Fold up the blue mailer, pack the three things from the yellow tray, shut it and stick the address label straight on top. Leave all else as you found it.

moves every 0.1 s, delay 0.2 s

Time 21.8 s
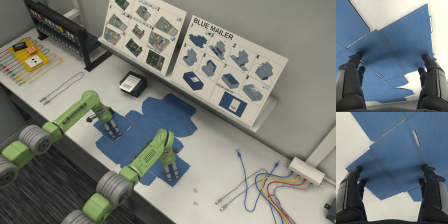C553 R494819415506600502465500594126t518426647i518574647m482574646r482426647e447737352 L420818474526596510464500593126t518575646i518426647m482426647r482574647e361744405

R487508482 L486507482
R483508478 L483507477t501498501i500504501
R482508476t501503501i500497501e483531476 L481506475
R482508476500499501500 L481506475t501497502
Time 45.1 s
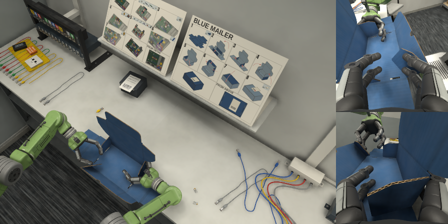C553 R451814411425517564563488577081t518451647i518549647m482549646r482451647e446771326 L407806416565559452431521431047t518530647i518468646m482468647r482532647e335756377

L495502502499500498500
L474494528498494488500t500501500
L457490544497490481500
L469492532498493486500
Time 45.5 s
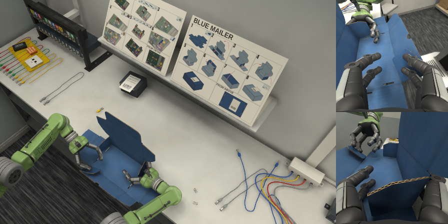C553 R451814411425517564563488577081t518451647i518549647m482549646r482451647e445771326 L405808414564558449429519433047t518531647i518468646m482468647r482531646e336756376

L490498512
Ri500495500
L502500500500500500500
hold
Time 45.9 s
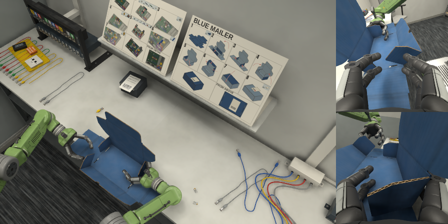C553 R451814411425517564563488577081t518451647i518549647m482549646r482451646e446771326 L395805425576545453438528427048t518532647i518468646m482468647r482532647e330757382

L500500500
hold
L499500501499499501500t500502500i500498501m500498500r500502500
R498511499 L490501507495490504500t500508500i500493501m500492500r500508500e493506492
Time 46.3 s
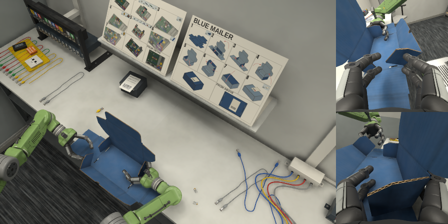C553 R451814411425517564563488577081t518451647i518549647m482549646r482451646e446771326 L395805424576545453438528426048t518532647i518468646m482468647r482532647e329757382

R498513499 L478502513489480506500t500513500i500487500m500487500r500513500
R497514498501500497500 L472502514487477506500t500517500i500483500m500483500r500517500
R497514498501500497500 L471503514488479505500t500514500i500486500m500486500r500514500
R498514499501500498500r500511501 L470506513489483503500t500508500i500491500
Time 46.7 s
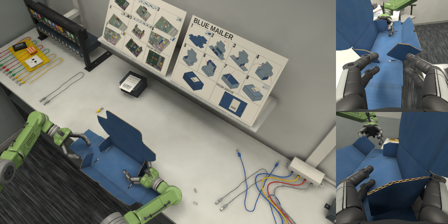C553 R452814411425516564563489577082t518451647i518549647m482549646r482450646e446771326 L388805428581546464453516413065t518541647i518460647m482460647r482540647e326758378

R498514499500500498500i500494500 L468507511490486500500
R498514499 L459510503492487492500
L449515493494488484500
L449522486496490481500
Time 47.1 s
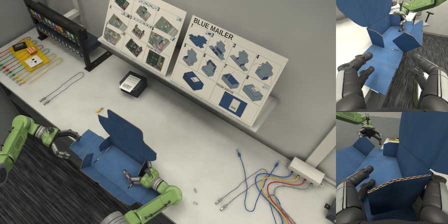C553 R452815412425517564564492577082t518451647i518549646m482549646r482450647e446771327 L374807433588542478476501403087t518552647i518449647m482449647r482551647e321758374

L457530484498492483500
Rr500512501 L479543492499495489500
L501553501
Ri500493500r500511500 L515541504
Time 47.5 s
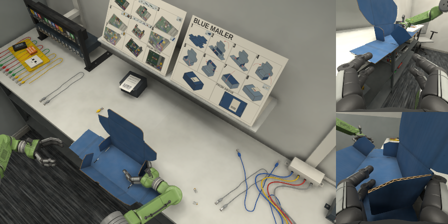C553 R452815411425517564563492577082t518451647i518550646m482549646r482451647e447771327 L354817428598518490490500400087t518552647i518448647m482448647r482552647e312764371

L521520502
L526507497
L530501492
L530488489501500502500
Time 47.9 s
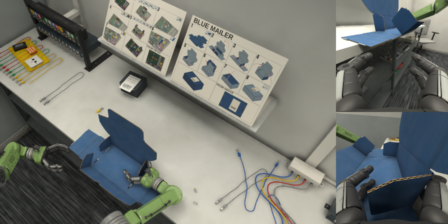C553 R452815412425517564563492577082t518451647i518549646m482549646r482450646e447771327 L360831429598515490490500400087t518552647i518448647m482448647r482552647e312773377

Rr500512500 L528475487501501504500
L526475484502504504500
L525483483504506502500
Rr500512501 L523486487510507500500
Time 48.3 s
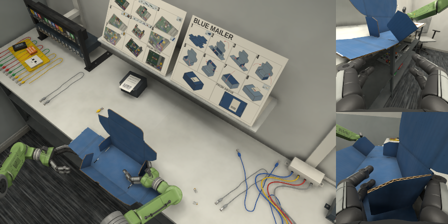C553 R452815412425517564563492577082t518451647i518549646m482549646r482451646e447771327 L373824423597520489489501401088t518552647i518448647m482448647r482552647e317771367

L521486491516509498500
L520483494518510497500
L521480494517509496500i500502500
Ri500493501 L525481492511506499500
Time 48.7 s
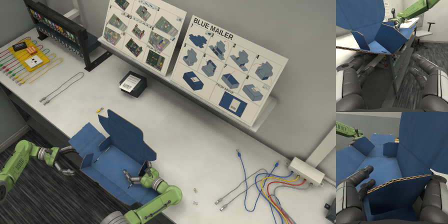C553 R452815411425517564563492577082t518451647i518549646m482549646r482451647e447771327 L382818417596523482478518404089t518552647i518447647m482448647r482552647e320768361

Rr500513501 L527486490505502502500
L518491494502499502500
Rr500513500 L507498498
Rr500513500
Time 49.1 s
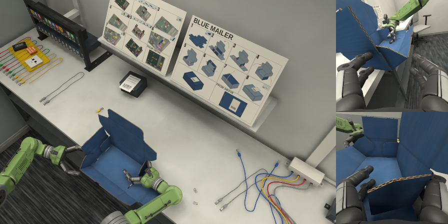C553 R452815411425517564563492577082t518451647i518549647m482549646r482450647e447771327 L392810413594525479471531409087t518552647i518449647m482448647r482552647e322766356

hold
hold
Li500499500
Ri500492500
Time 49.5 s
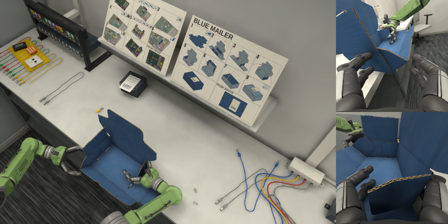C553 R452815411425517564564492577082t518451647i518549647m482549646r482451647e447771327 L392810413595525480472531409087t518552647i518449646m482448647r482552647e322766355

L502503503
L502503504
Le499537492
hold
hold
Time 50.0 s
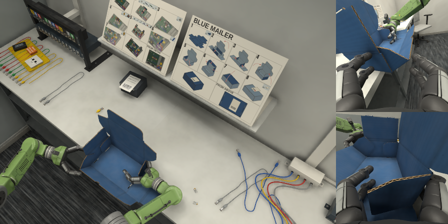C553 R452815411425517564564492577081t518451647i518549647m482549646r482451647e447771327 L392810413595525480472531409088t518552647i518447646m482448647r482552647e322766356

L506501508499499504500e501501502
Re496507497 L511500514499498507500e502505504
L514499517502498508500
Ri500493499 L514497517505498509500i500501501
Rr500513499 L515490518509498510500
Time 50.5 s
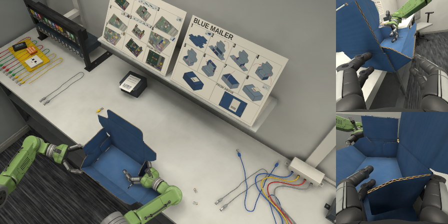C553 R452815411425517564564492577081t518451647i518549647m482549646r482451647e446771327 L394810416594530481472529409088t518552647i518447646m482448647r482552647e323767357

L515485518513499510500
Ri500493500 L513488511513502508500i500501500
Rr500513500 L511495502510504506500
L509498498507504505500t500497500
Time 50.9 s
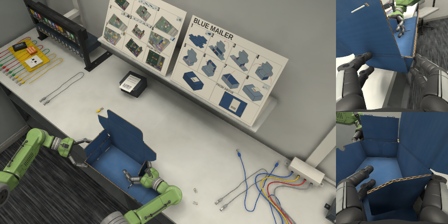C553 R452815411425517564563492577082t518451647i518549646m482549646r482451646e446771327 L400807423589544488470537412090t518554647i518448647m482448647r482553647e324766358

L509500498504504505500r500496501
Ri500492501 L508504499502504505500
Rr500512501 L507507499500504505500t500496500i500506501m500504500r500493501
Ri500491501 L506511499499502504500t500493500i500511501m500509500r500488501
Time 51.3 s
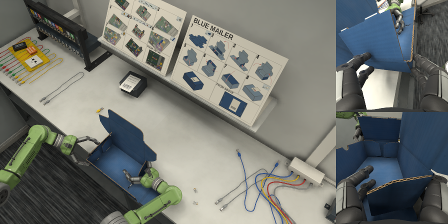C553 R452815411425517564564492577082t518451647i518550646m482549646r482452646e446771327 L402805424585552489463544418091t518553647i518446646m482448647r482555646e325764359

Rr500511501 L504513500498500503500
Ri500490501 L503513500498500503500i500510501
L504513500498499505500t500497500r500491501
Ri500489501r500509501 L505510500501498511500i500511501
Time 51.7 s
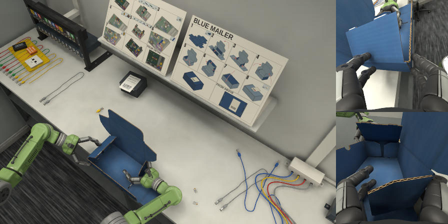C553 R452815411425517564564492577083t518451647i518551646m482549646r482453646e447771327 L403806423581556487457543420088t518550646i518446646m482453647r482554646e326764360

L505507499505497517500t500499501i500508501m500498500r500494501
Rr500508501 L506504499510495523500t500501501i500507501m500496500r500497501
L506501498513494528500i500504501m500495500r500499500
Rr500508500 L506500499513492532500t500501500i500503501m500496500
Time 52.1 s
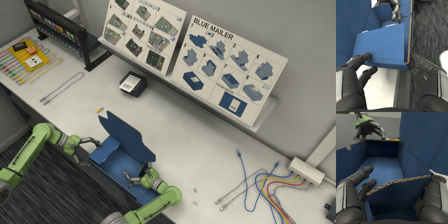C553 R452815411425517564564491576082t518451647i518549647m482549646r482453647e446771327 L403808423573567492454540421086t518548646i518446646m482457647r482551647e327762359

L506501500512491533500i500502501m500497500r500501500
L506502501509491532500m500497500r500501500
L505504502506492530500t500499500
Rr500507500 L503509503500495525500r500501500
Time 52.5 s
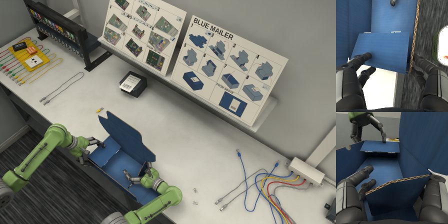C553 R452815411425516564564492576081t518451647i518548647m482549646r482452647e446771327 L404807423544589511448536423088t518551647i518447646m482453647r482550647e332762357

L501514504494498518500t500498500
L499521505489500513500m500499500
Ri500492500r500507500 L497523505488501511500i500502500
Ri500493500r500507500 L496513504497500517500r500501500
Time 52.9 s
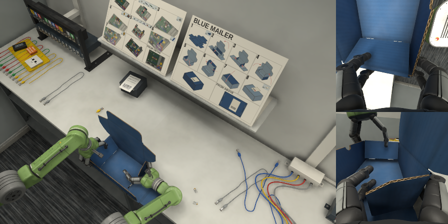C553 R452815411425516565564492576081t518451647i518548647m482549646r482452647e446771327 L406808423505598519443518420091t518553647i518445646m482450647r482552647e344756363

L494505503507499524500i500502501
Ri500493500r500506500 L494503504510498524500
Ri500493500 L495504504508499519500
Ri500494500 L496506503504499512500t500497500i500507502m500502500r500497500
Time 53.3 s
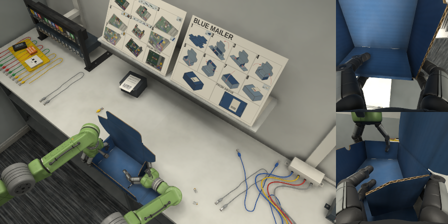C553 R452815411425516565564491576081t518451647i518548647m482549646r482452647e446771327 L405810424485597517440505420092t518553647i518444645m482450647r482552647e353753368

L497509502501499505500t500495500i500509501m500504499r500495500
Ri500495500 L497513502499500502500t500494500i500509501m500504500r500494500
Ri500495500r500506501 L497516502498500501500t500495500i500507501m500502500r500497500
Ri500495500 L497518501497499501500t500496500i500505501m500500501r500501500
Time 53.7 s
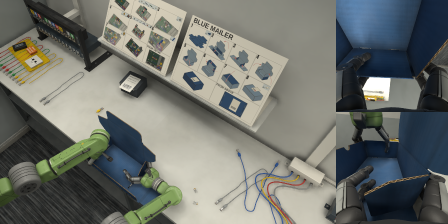C553 R452815412425516564564492576080t518451647i518547647m482549646r482451646e446771327 L404810425471593524441502420091t518553647i518445646m482451647r482551647e358752368

L496518501496500501500i500503501m500499500
L496518502495500501500t500497501r500503500
Rr500504501 L497517502495500501500i500501501m500501500
Lr500502500
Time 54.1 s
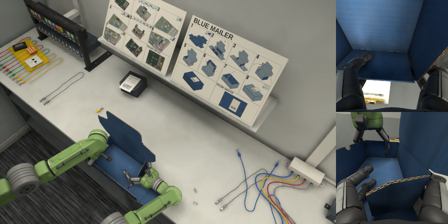C553 R452815411425516564564491576081t518451647i518549647m482549646r482453647e446771327 L404812425474594524441504419087t518552646i518449646m482451647r482548647e357754368

Rr500503501 L497512501t500498500i500499500m500501500
hold
Ri500495500r500503500 Lr500501500
Rr500502500 L498511501496500502500m500501501
L500510503488502492500e494505509
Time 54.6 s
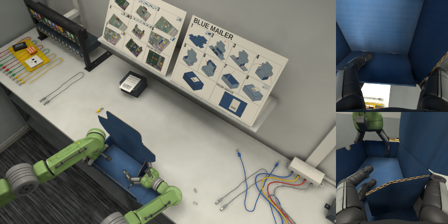C553 R452815411425516564564491576081t518451647i518549647m482549646r482453647e446771327 L404814425478595521441504420087t518552647i518449646m482449646r482551647e355754368

L502504505481503483500r500501500
L502481505485502486500t500504501i500495501m500496501r500506500e489494511
L501461503493501493500t500514501i500485501m500485501r500516500e497489507
Rr500503501 L500459501497501497500t500518501i500479501m500478500r500521500e499484504
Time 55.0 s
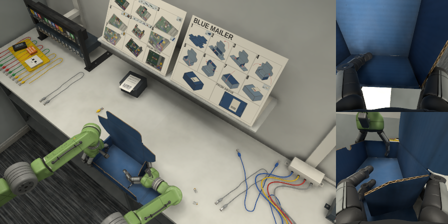C553 R452815412425516564564492576080t518451647i518548646m482549646r482451646e446772327 L405815425492599508440501420088t518553646i518448646m482449647r482551647e352755371

Ri500497500 L500468500497502498500t500514500i500483499m500481499r500517499
Ri500498501 L504479499497512497500t500509499
L508487498497525497500m500497499
L511492499498538497500
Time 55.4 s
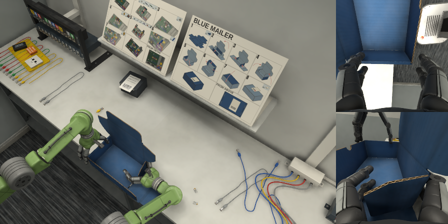C553 R452815412425516564564492576080t518451647i518547646m482549646r482451646e446771327 L405799426500600501438501422126t518571648i518428647m482429647r482571647e351749373

Ri500498500 L512496500499546498500
Ri500499500 L509499502500541498500
L505500504501533499500
L503502505501530500500
